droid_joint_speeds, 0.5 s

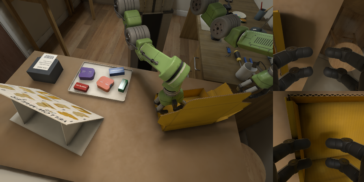R joints -8 4 51 58 136 142 50, 544 -82 74, 1 19 -98, 5 98 19, 21, tips 18 -19 131, 18 19 130, -18 19 130, -18 -19 131. L joints 14 9 57 44 128 149 16, 557 285 98, -1 -14 -99, 4 99 -14, 17, tips 19 17 131, 18 -17 131, -18 -16 130, -18 16 131. Torso joints 706. Base. Camera 802 -322 642, -54 17 -82, 21 98 6

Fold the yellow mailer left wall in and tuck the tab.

[0.00, 0.00, 0.00, 0.00, 0.00, 0.00, 0.00, 0.79, 0.002, -0.001, 0.001, 0.000, 0.000, 0.000, 0.000, 0.000, 0.000, 0.000, 0.000, 0.000, -0.14, -0.06, -0.18, 0.20, 0.23, -0.08, 0.26, 0.86, 0.000, 0.000, 0.000, 0.000, 0.000, 0.000, 0.000, 0.000, 0.000, 0.000, 0.000, 0.000, 0.000, 0.000, 0.000, 0.000]
